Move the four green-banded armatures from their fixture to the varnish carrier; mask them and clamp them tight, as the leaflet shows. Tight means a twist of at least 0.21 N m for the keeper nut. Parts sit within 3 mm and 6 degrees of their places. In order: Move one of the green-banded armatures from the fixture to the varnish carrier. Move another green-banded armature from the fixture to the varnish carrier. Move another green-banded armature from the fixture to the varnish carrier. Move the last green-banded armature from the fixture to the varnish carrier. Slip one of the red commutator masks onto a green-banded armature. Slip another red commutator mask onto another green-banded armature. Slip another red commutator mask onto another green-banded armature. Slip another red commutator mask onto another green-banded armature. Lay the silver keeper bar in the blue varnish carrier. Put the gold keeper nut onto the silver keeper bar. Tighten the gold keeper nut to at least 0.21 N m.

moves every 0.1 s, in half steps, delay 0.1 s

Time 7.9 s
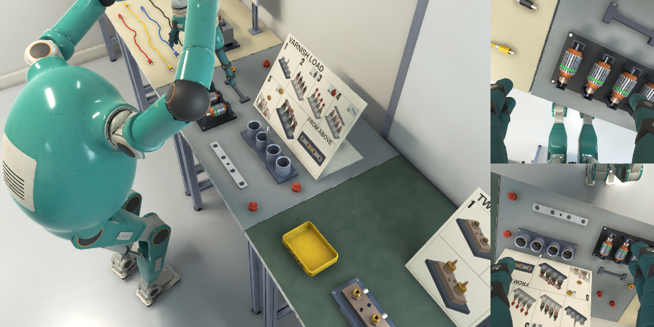C550 R469695503501600500425500566126t500425646i512574647m488574647e462660433 L435739591500600500576500435126t500575645i512426647m488426647e365694614

hold
B500499500
B499497500
B498494499
B497491499
B496487498
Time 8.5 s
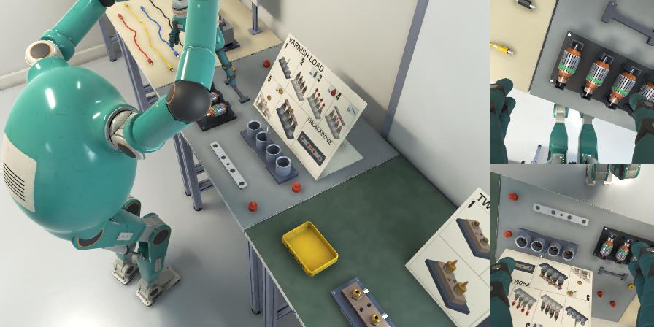C550 R469695503501600500425500566126t500425646i512574647m488574647e463660432 L435739591500600499576500435126t500575645i512426647m488426647e366694613

B495484498
B494482498
B494479498
B493476497
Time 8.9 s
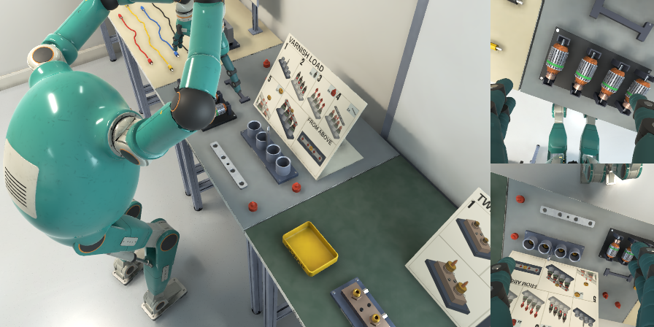C550 R473695496501600500425500566126t500425646i512574647m488574647e466660425 L440739584500600499575500434126t500575645i512426647m488426647e370694607

B492474496
B491472496
B491470497
B490468497
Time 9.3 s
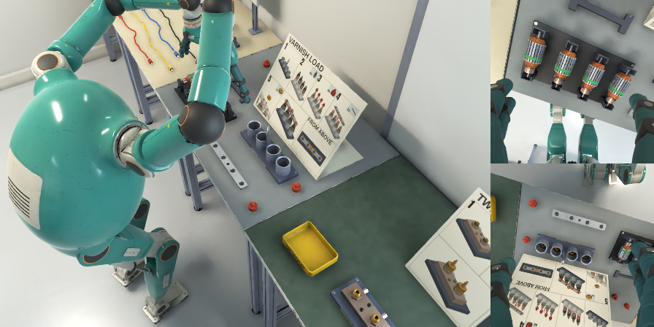C550 R479695484501600500426500567126t500425646i512574647m488574647e471660414 L447739573500600499574500433126t500575645i512426647m488426647e378694597

B489466496
B489465495
B489464495
B488462495
